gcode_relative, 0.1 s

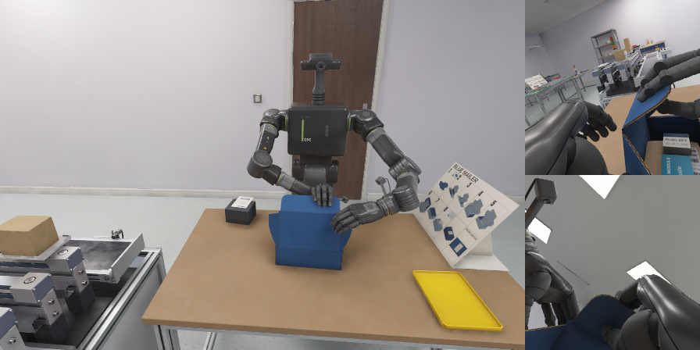R 532 60 233, 99 5 -13, 13 0 99, 0, tips 15 40 122, 23 52 124, 4 53 125, -14 53 123, -27 61 109. L 581 113 184, -12 -55 -83, -52 74 -42, 58, tips 15 -10 124, 21 -83 125, 4 -83 125, -13 -84 122, -28 -86 109. Base. Camera 1474 30 727, -91 -20 -37, -20 98 -3

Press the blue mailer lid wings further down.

T1 G91 G1 X-13.8 Y-1.0 Z-7.9 A-0.2 B-0.6 C0.1 S0.0
T1 M100 (thumb) -1.4 -8.9 4.1
T1 M100 (index) 1.5 7.0 2.9
T1 M100 (middle) -0.2 5.2 2.4
T1 M100 (ring) -0.5 4.7 2.3
T2 G91 G1 X-4.7 Y0.4 Z-1.1 A0.1 B-2.4 C0.5 S57.3
